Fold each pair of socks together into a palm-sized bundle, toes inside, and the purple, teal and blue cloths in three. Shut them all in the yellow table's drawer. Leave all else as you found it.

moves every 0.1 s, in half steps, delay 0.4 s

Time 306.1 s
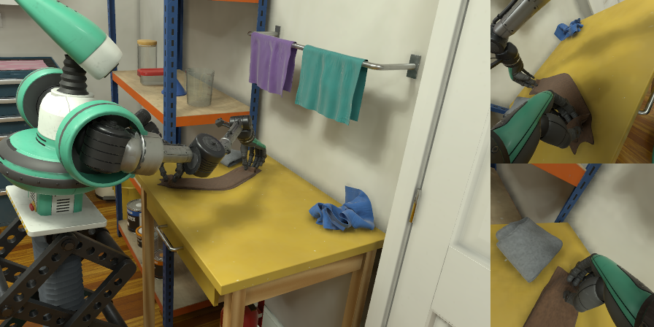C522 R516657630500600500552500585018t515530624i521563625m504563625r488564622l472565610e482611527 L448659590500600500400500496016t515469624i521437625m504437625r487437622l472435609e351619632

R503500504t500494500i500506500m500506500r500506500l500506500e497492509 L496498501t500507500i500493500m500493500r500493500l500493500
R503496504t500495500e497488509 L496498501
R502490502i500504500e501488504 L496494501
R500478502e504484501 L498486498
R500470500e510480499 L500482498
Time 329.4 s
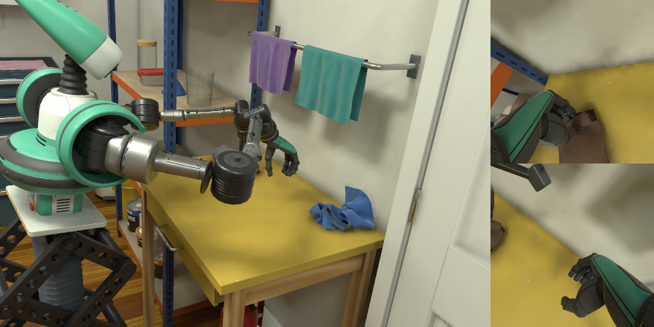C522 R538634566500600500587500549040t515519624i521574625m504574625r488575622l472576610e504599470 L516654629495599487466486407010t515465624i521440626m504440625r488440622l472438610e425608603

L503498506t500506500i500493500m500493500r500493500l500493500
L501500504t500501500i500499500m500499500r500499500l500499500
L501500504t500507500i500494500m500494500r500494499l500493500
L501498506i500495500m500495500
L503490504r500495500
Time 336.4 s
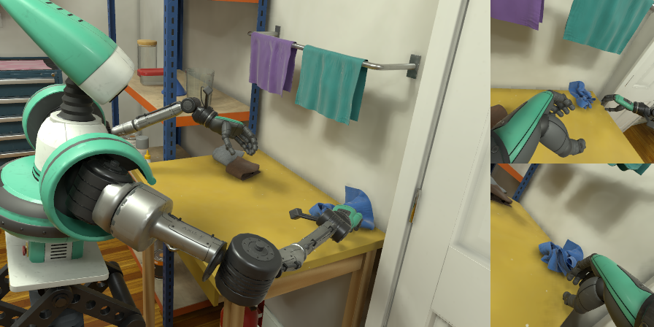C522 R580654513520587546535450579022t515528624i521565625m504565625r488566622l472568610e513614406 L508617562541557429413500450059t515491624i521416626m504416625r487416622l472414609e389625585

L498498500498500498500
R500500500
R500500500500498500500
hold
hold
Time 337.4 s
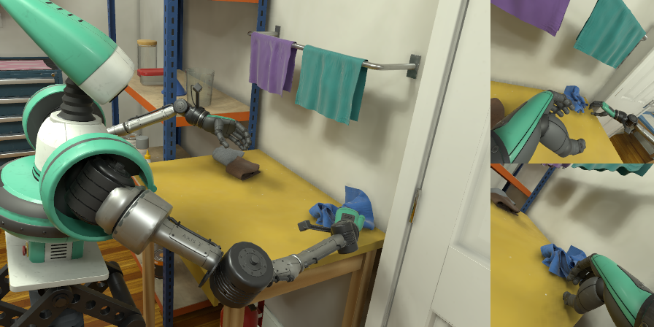C522 R582657519517582555524443578022t515528624i521565625m504565625r488566622l472568610e511624415 L504614565545542421413500450059t515491624i521416626m504416625r487416622l472414609e382627583

R503502520
R503502520t500498500
R503502520
R503502520
R505502519
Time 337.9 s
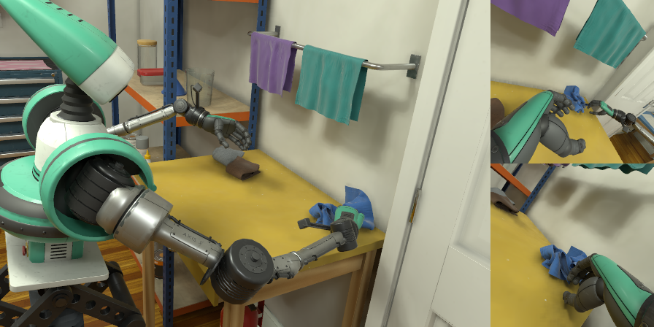C522 R583657522517582555524443578021t515529625i521565625m504565625r488566622l472568610e511624418 L504614565545542421413500450059t515491624i521416626m504416625r487416622l472414609e382627583

R505504519t500497500
R505504517
R504504514
R503502510t500496501
hold
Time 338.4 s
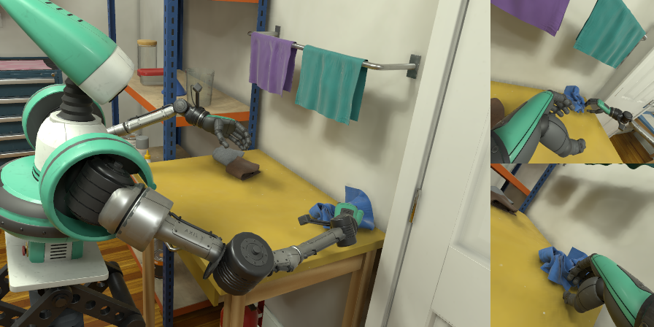C522 R583657526517582555524443578021t515530624i521565625m504565625r488566622l472568610e511623424 L504614565545542421413500450059t515491624i521416626m504416625r487416622l472414609e382627583

hold
R500504502t499496501
hold
Rt499499501i500498500m500498500r500497500l500497499
Rt500503500m500499500r500494500l500494499
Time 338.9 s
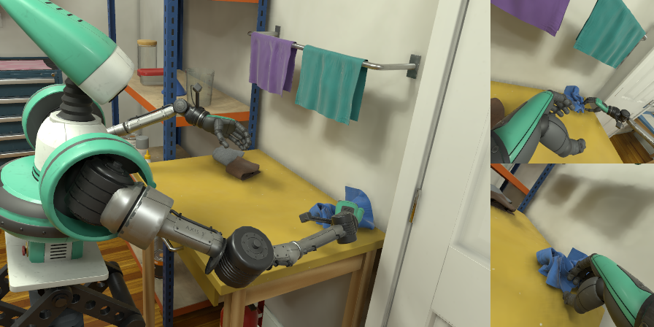C522 R584657530517582555524443578021t515529624i521565625m504565625r488566622l472568610e511623428 L504614565545542421413500450059t515491624i521416626m504416625r487416622l472414609e382627583

Rt501510498i500495499m500497499l500494500
Rt501516495i500492497m500495498r500495500l500495500
Rt501514495i499492497
R500500498m500496499r500498500l500498500
Rt500504499i500498500r500498500
R500502500i500498500l500499500
R500504500t499492505i501503503m500499502r500494500l500495500
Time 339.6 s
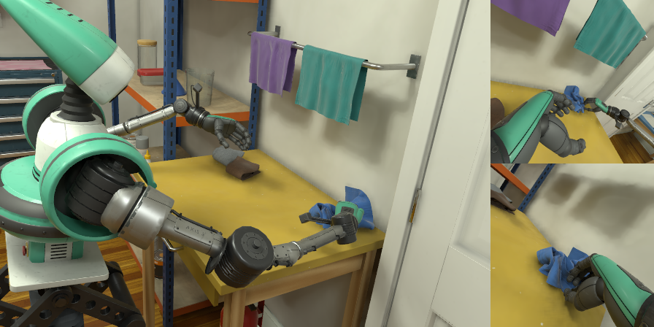C522 R585658530517582555524443578013t516535623i521562625m504563625r488561622l472562609e511623429 L504614565545542421413500450059t515491624i521416626m504416625r487416622l472414609e382627583

R500504500t499493504i500502502m500499502r500494500
R500502500t499495504i500500502m500498502r500494499l501495500
Rt500502501i500496500m500495500r500494499l501494500
R500502500t500503501i500495500m500495500r500495500
Rt500504500i500494500m500494500l500495500
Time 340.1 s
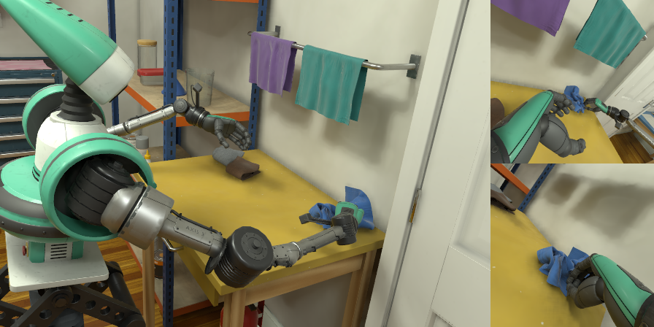C522 R585658530517582555524443578000t516545620i521556623m504558623r488557622l472560609e511624429 L504614565545542421413500450059t515491624i521416626m504416625r487416622l472414609e382627583

Rt500505500i500495500m500495500
Ri500494499m500494500
Ri500494498m500497499
Rt501508497i499493498m501497498
Rt501515494i499490496m501496497
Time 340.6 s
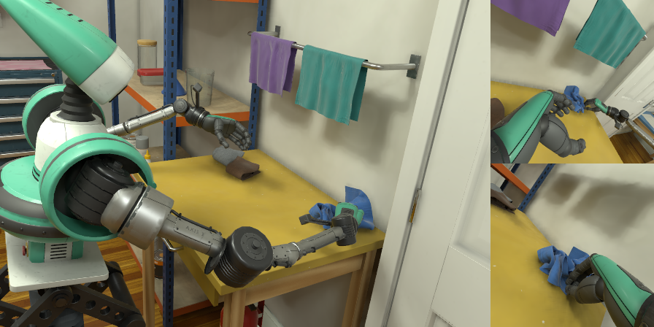C522 R585659530517582555524443578000t515543624i521555626m504552626r487548622l473551609e511624429 L504614565545542421413500450059t515491624i521416626m504416625r487416622l472414609e382627583

Rt502519492i499488495m501495497
R498500500498500500500
R498500498494500501500t502517493
R498498498490500503500e511478494
R497500496486500504500
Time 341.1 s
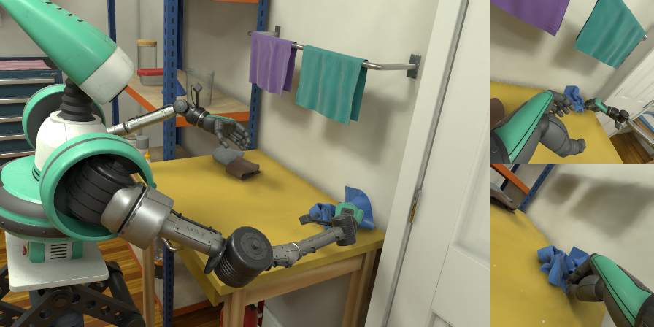C522 R585659530517582555524443578000t515544625i521553626m504549625r488547622l472549609e511624429 L504614565545542421413500450059t515491624i521416626m504416625r487416622l472414609e382627583

R495500495484500504500
R493500493484500504500
R493500491483500507500
R492500489483500507500
R492500487483500505500
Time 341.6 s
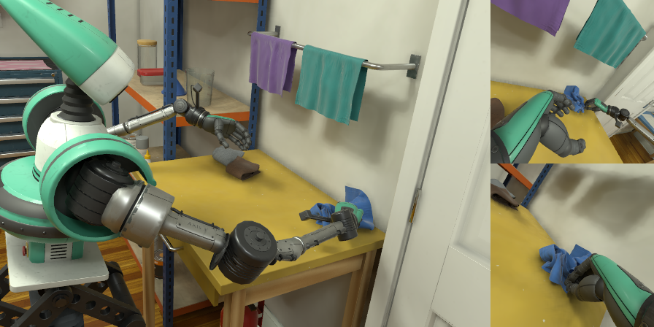C522 R584659529515586549525448582000t515546624i523552626m504549625r488547622l472549609e513620428 L504614565545542421413500450059t515491624i521416626m504416625r487416622l472414609e382627583

R492500487484500504500
R492500487484500504500
R492500489483500507500
R492502489483498507500
R492502489483498505500
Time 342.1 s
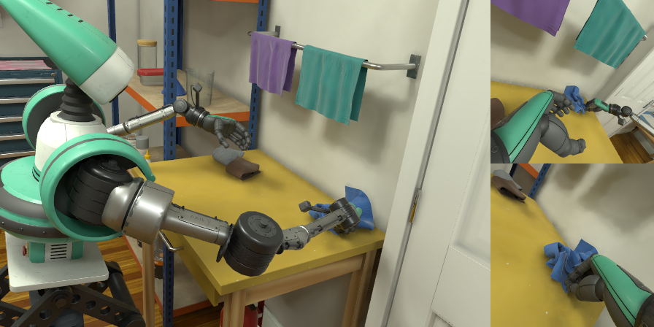C522 R582659526511593534528464589000t515546624i523553626m504549625r488547622l472549609e515614427 L504614565545542421413500450059t515491624i521416626m504416625r487416622l472414609e382627583

R490502487483500505500
R490502487483500505500
R492502489485500506500
R492502489485500506500
R493504491486500504500
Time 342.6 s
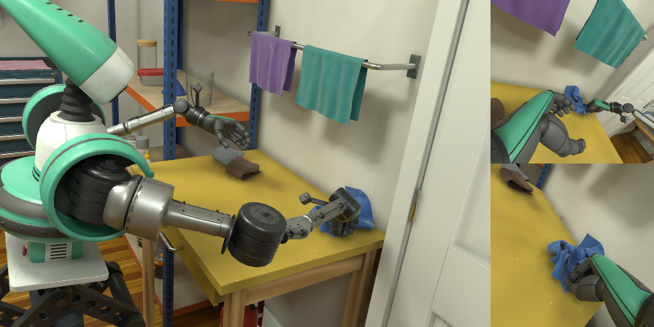C522 R580660522507598520529479593000t515547624i523553626m504549625r488547622l472549609e517609427 L504614565545542421413500450059t515491624i521416626m504416625r487416622l472414609e382627583

R493504495
R495504497496500501500m500495498
hold
R500504500
hold
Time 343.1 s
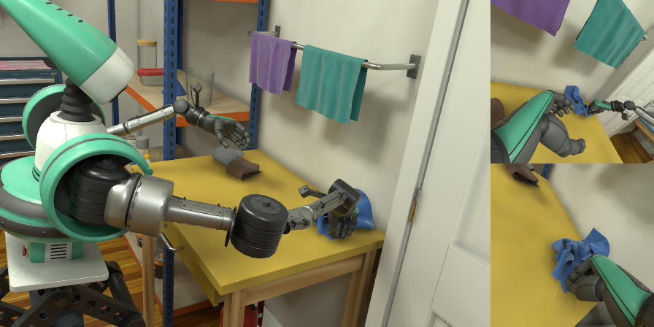C522 R578659519503600508530492595000t515547624i523553626m504549625r488547622l472549609e518605428 L504614565545542421413500450059t515491624i521416626m504416625r487416622l472414609e382627583

hold
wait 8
R500498502498494500500
R501494506496492501500t502508497i498493498m500501499r500504500l499504500
R500492510496490503500t501492500i499504499m500509500r499515501l499510501
R498492512496490503500t500481501i499513500m500514501r499517500l499518501
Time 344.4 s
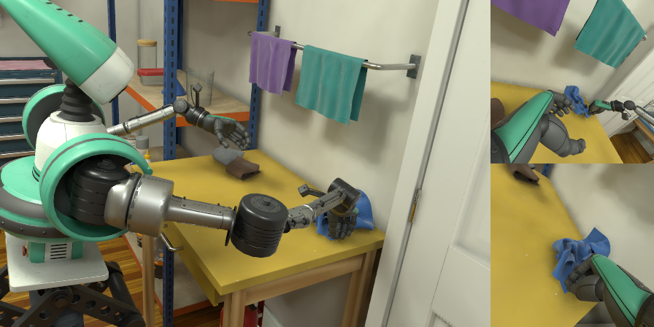C522 R577659519502600507530493595000t515547624i523553626m503548625r488547622l472549609e518605428 L504614565545542421413500450059t515491624i521416626m504416625r487416622l472414609e382627583

R498494514496490501500t500480500i500513499m500516500r501512500l501517500
R498496512494490501500t500485501i499511500m501512500r501509499
R498498510494492501500l501505499
R497498509496494501500t500498500
R499502506m500501500
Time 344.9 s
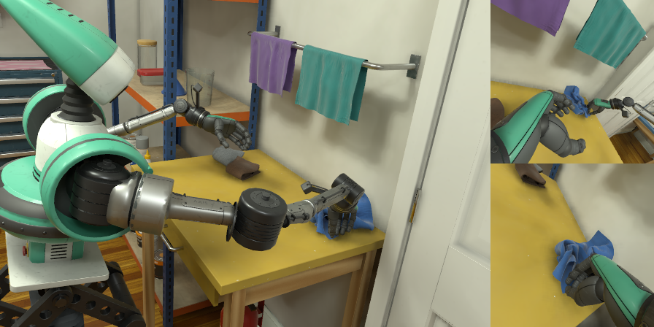C522 R577658521501600504523496597007t515537624i522560626m503558626r487561622l471562610e517604433 L504614565545542421413500450059t515491624i521416626m504416625r487416622l472414609e382627583

R500504502
R500508500
R500510498
R500510498
hold
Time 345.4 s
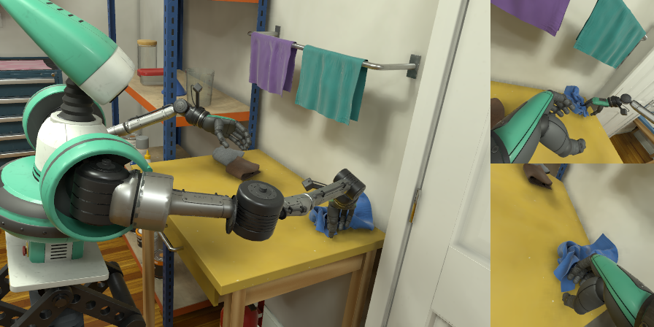C522 R577658523500600500518500598026t515527624i521567626m504567625r488568621l472570609e516603440 L504614565545542421413500450059t515491624i521416626m504416625r487416622l472414609e382627583

R500506500m500501501
hold
Rt500502500i500499500m500499501r500498500l500498500
R500506498t500504499i500498499m500501500r500494500l500494500
Rt500501500i500498500m500499500r500498500l500498500
R499506496t500501500i500499500r500495500l500495500
Rt501506499i500496500m500498500
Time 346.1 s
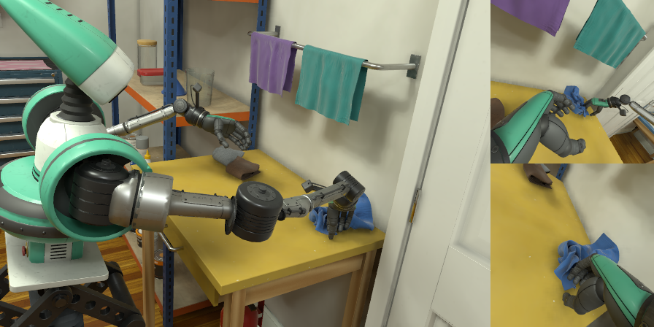C522 R577659523500600501518499598025t515527624i521566625m504566625r488568621l472570609e516604440 L504614565545542421413500450059t515491624i521416626m504416625r487416622l472414609e382627583

R499506494t501513496i500493498m500497499
Rt501515496i500492498m500496499r500498500l500498500
Rt499499502i500498501m500497501r500501500l500501500
Rt500495502i500501501m500502501r500498500l500498500
Rt500501500i500497499m500499500r500497500l500497500
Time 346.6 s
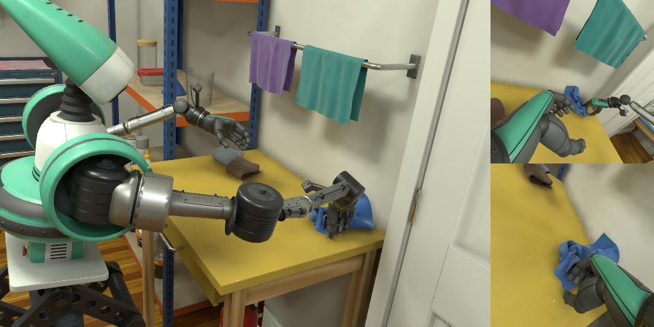C522 R577659523500600501518499598018t515531623i521564625m504564625r488561622l472563609e516604440 L504614565545542421413500450059t515491624i521416626m504416625r487416622l472414609e382627583

Rt501513496i500493498m500496499r500495500l500495500
R500504498t501513496
R499502496
Rt501507498i500495499m500498500r500498500l500498500
R499504494i500494498
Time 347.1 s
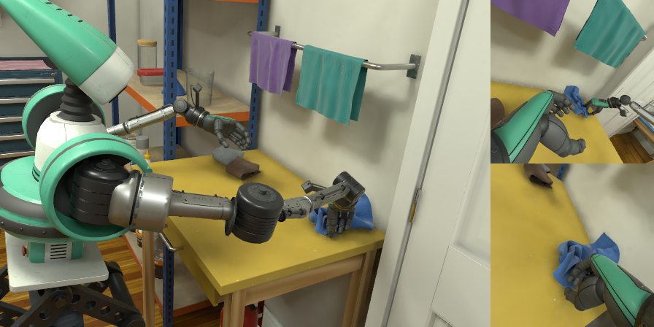C522 R577660522500600501518499598007t516538622i521559624m504561624r488559622l472561609e516604440 L504614565545542421413500450059t515491624i521416626m504416625r487416622l472414609e382627583

Rt501507497r500498500
Rt501508497i499493498m500497499r500498500l500498500
hold
hold
R501504496i500493498
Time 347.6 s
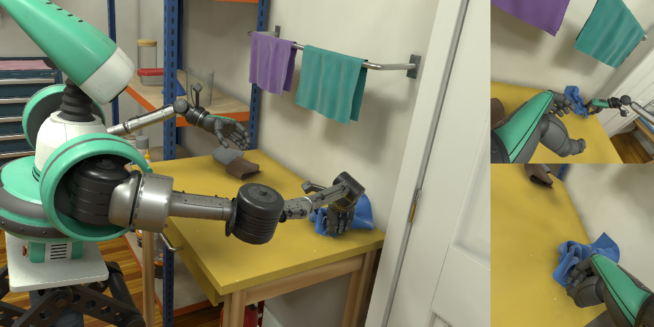C522 R577660522500600501518499598000t516544622i521556624m504557624r488555622l472557609e516604439 L504614565545542421413500450059t515491624i521416626m504416625r487416622l472414609e382627583

Rt501509497r500499500
hold
Rm500498500l501499500
Ri499492497
Rm500497499r500499500
Rt501509496l500499500
hold
R500504498
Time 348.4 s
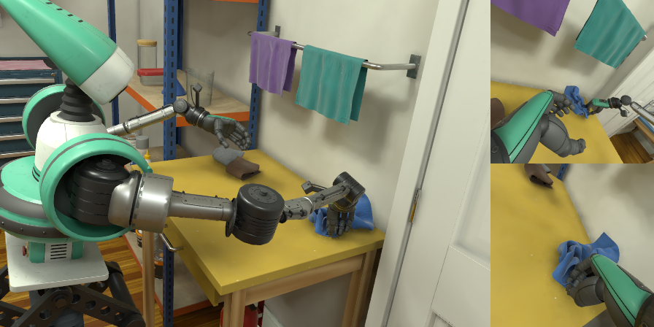C522 R577659522500600501518499598000t516544622i521556625m504556624r488552622l472555609e516604438 L504614565545542421413500450059t515491624i521416626m504416625r487416622l472414609e382627583

R500498498
R499492496
R497480496502502500500e506484483
R495468497504504499500
R493460495506504499500
R489458496506504499500
R489454494506504499500
R489452494508506499500
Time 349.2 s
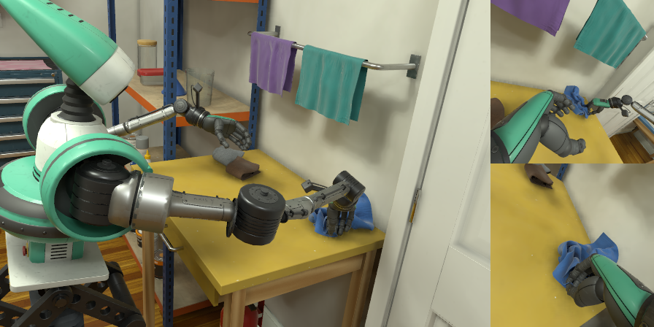C522 R576658521500600501518499598000t516545622i521556625m504554624r488551622l473553609e517603437 L504614565545542421413500450059t515491624i521416626m504416625r487416622l472414609e382627583

R487448492512506496500
R484446490514508496500
R480446489514510496500
R478444489516510498500
R476442489516510496500e496478448
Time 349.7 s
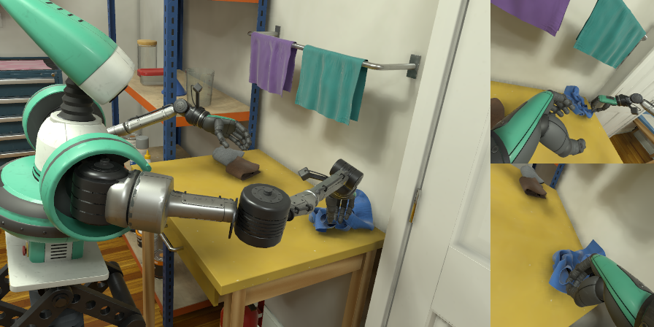C522 R574647520501600506522494597000t516545622i521556625m504554624r488551622l473553609e519599427 L504614565545542421413500450059t515491624i521416626m504416625r487416622l472414609e382627583

R476442489516512496500
R474442490516512496500
R474442490516510496500
R474442490515510494500
R472444492515510494500
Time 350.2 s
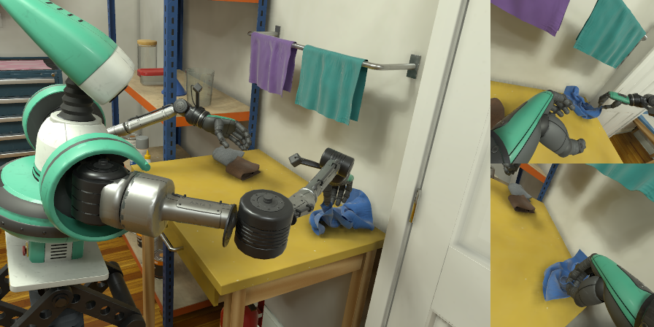C522 R569632518507598519530480593000t516545622i521556625m504554624r488551622l473553609e518595413 L504614565545542421413500450059t515491624i521416626m504416625r487416622l472414609e382627583

R472444492514512496500
R471440492513512494500
R470440490513512494500e490484473
R469442493513512494500e490484475
R469442493513512494500e491484479
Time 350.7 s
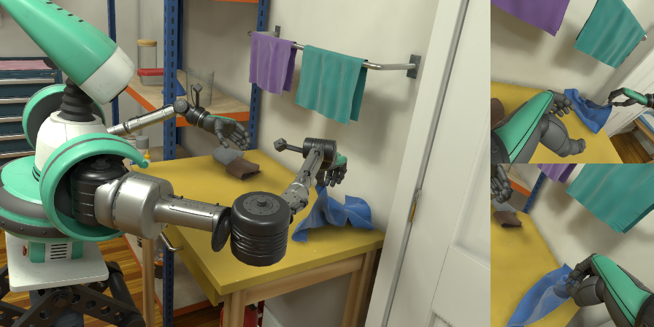C522 R563619516514594530537467587000t516545622i521556625m504554624r488551622l473553609e516591402 L504614565545542421413500450059t515491624i521416626m504416625r487416622l472414609e382627583

R469444493511512492500
R467442495511510492500
R469444495511510492500
R469442495511512492500
R471444494511512492500
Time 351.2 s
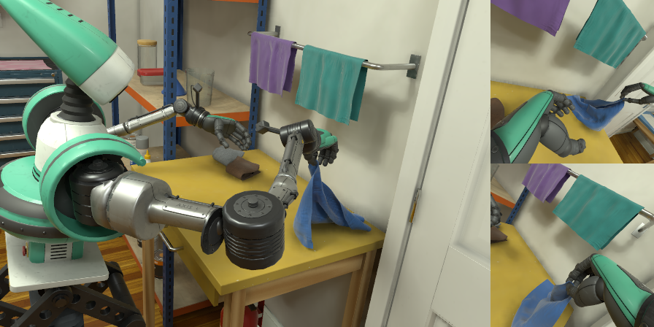C522 R556603514523589540544454577000t516545622i521556625m504554624r488551622l473553609e513587395 L504614565545542421413500450059t515491624i521416626m504416625r487416622l472414609e382627583

R473444496511510492500
R473446496511510492500
R475448498511510492500
R475448498509510493500e501484504
R477448497509508493500e499478506
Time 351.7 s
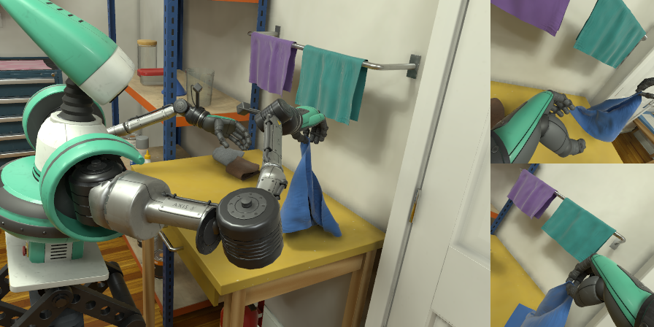C522 R547587513535582546548442566000t516545622i521556625m504554624r488551622l473553609e512585392 L504614565545542421413500450059t515491624i521416626m504416625r487416622l472414609e382627583

R477448497509508493500
R478450499509508491500
R478450499509508491500
R480448499509508491500
R480450499509508493500
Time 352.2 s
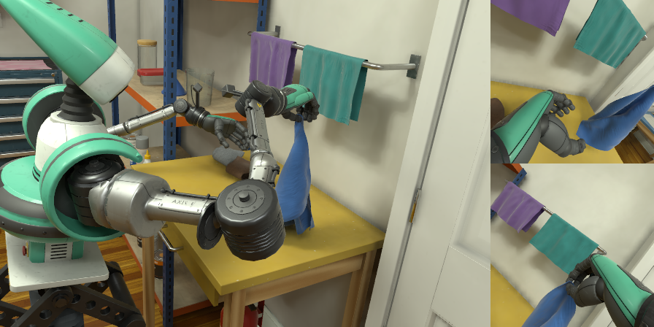C522 R542574512543575550549434557000t516545622i521556625m504554624r488551622l473553609e512581393 L504614565545542421413500450059t515491624i521416626m504416625r487416622l472414609e382626583

R482452501507508493500
R484456500507508493500
R488464500505506493500
R492478501503504495500
R496488501
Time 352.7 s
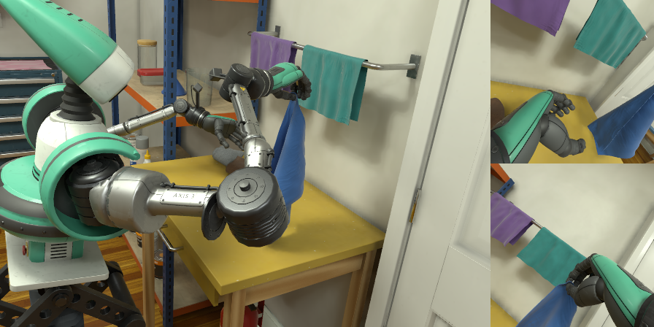C522 R537561512553567552547426547000t516545622i521556625m504554624r488551622l473553609e513578396 L504614565545542421413500450059t515491624i521416626m504416625r487416622l472414609e382626583

hold
hold
hold
hold
hold
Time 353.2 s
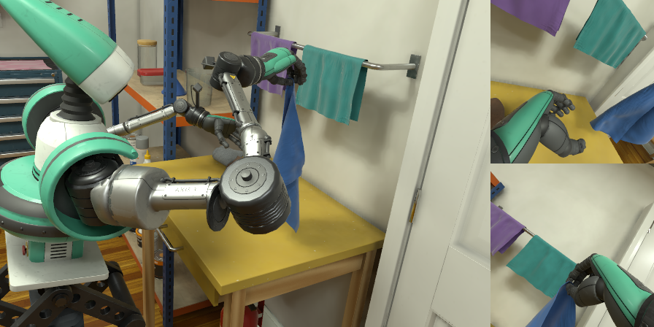C522 R533552512559562552546421541000t516545622i521556625m504554624r488551622l473553609e513575400 L504614565545542421413500450059t515491624i521416626m504416625r487416622l472414609e382626583

hold
hold
hold
hold
hold
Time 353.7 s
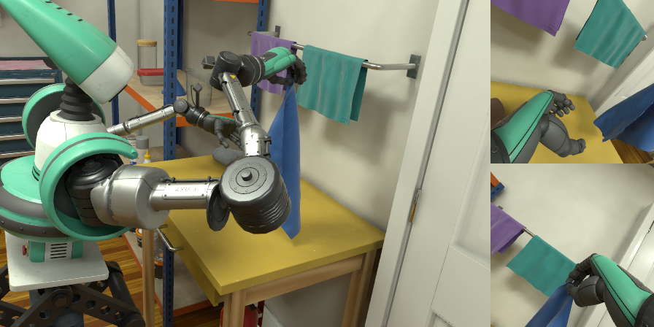C522 R533551512559562552546421541000t516545622i521556625m504554624r488551622l473553609e513575400 L504614565545542421413500450059t515491624i521416626m504416625r487416622l472414609e382626583

hold
hold
hold
hold
hold
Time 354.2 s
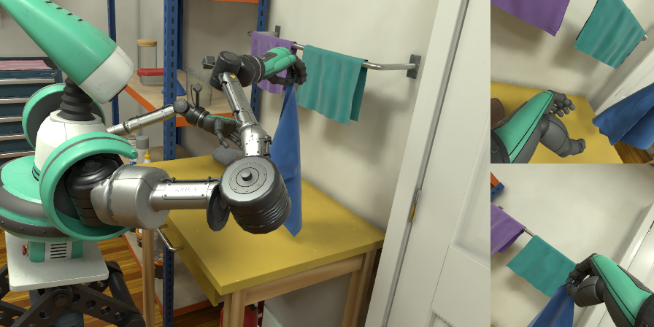C522 R533551512559562552546421541000t516545622i521556625m504554624r488551622l473553609e513575400 L504614565545542421413500450059t515491624i521416626m504416625r487416622l472414609e382626583

hold
hold
hold
hold
hold
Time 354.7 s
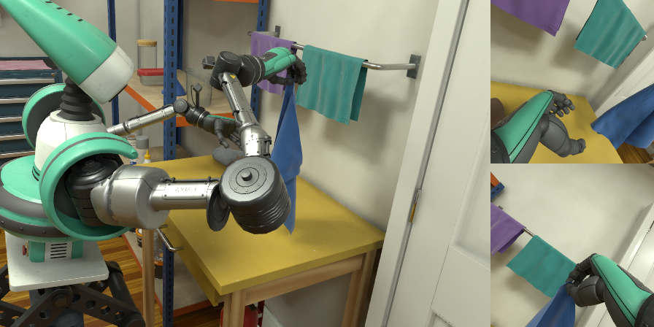C522 R533551512559562552546421541000t516545622i521556625m504554624r488551622l473553609e513575400 L504614565545542421413500450059t515491624i521416626m504416625r487416622l472414609e382626583

hold
hold
hold
hold
hold
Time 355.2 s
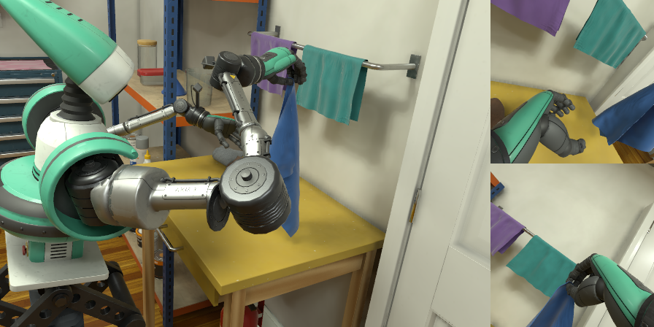C522 R533551512559562552546421541000t516545622i521556625m504554624r488551622l473553609e513575400 L504614565545542421413500450059t515491624i521416626m504416625r487416622l472414609e382626583

hold
hold
hold
hold
hold
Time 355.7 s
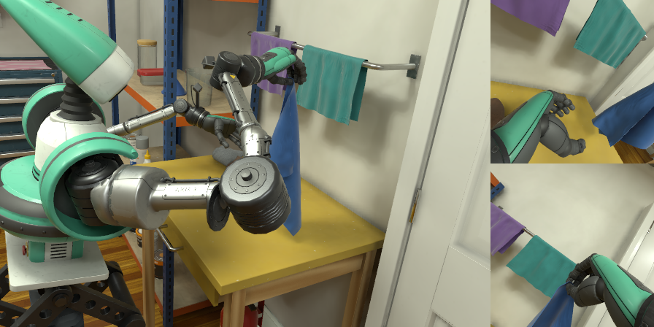C522 R533551512559562552546421541000t516545622i521556625m504554624r488551622l473553609e513575400 L504614565545542421413500450059t515491624i521416626m504416625r487416622l472414609e382626583

hold
hold
hold
hold
hold
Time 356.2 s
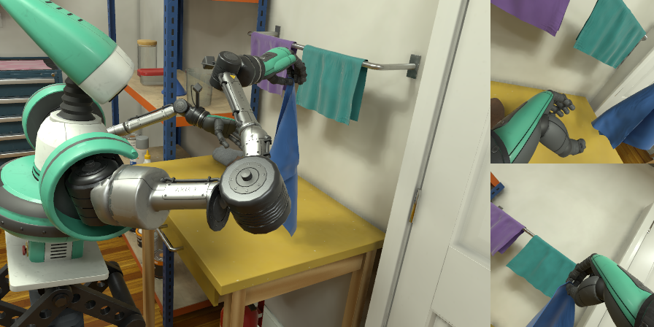C522 R533551512559562552546421541000t516545622i521556625m504554624r488551622l473553609e513575400 L504614565545542421413500450059t515491624i521416626m504416625r487416622l472414609e382626583

hold
hold
hold
hold
hold
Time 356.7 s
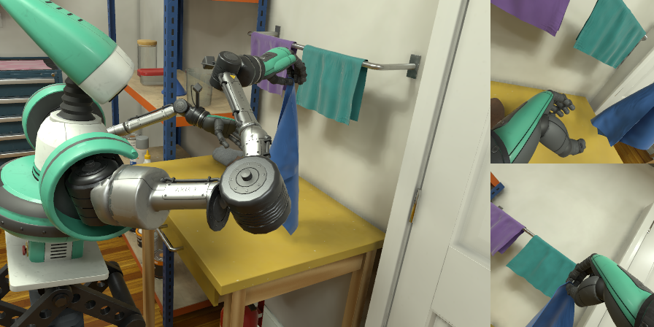C522 R533551512559562552546421541000t516545622i521556625m504554624r488551622l473553609e513575400 L504614565545542421413500450059t515491624i521416626m504416625r487416622l472414609e382626583

hold
hold
hold
hold
hold
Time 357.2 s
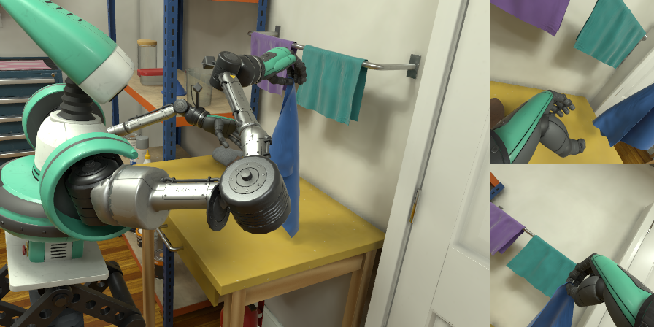C522 R533551512559562552546421541000t516545622i521556625m504554624r488551622l473553609e513575400 L504614565545542421413500450059t515491624i521416626m504416625r487416622l472414609e382626583

hold
hold
hold
hold
hold
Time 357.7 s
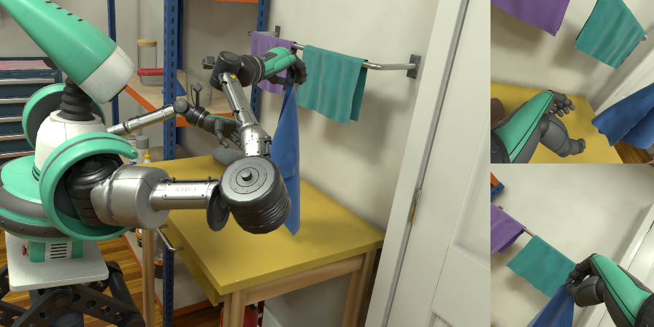C522 R533551512559562552546421541000t516545622i521556625m504554624r488551622l473553609e513575400 L504614565545542421413500450059t515491624i521416626m504416625r487416622l472414609e382626583

hold
hold
hold
hold
hold
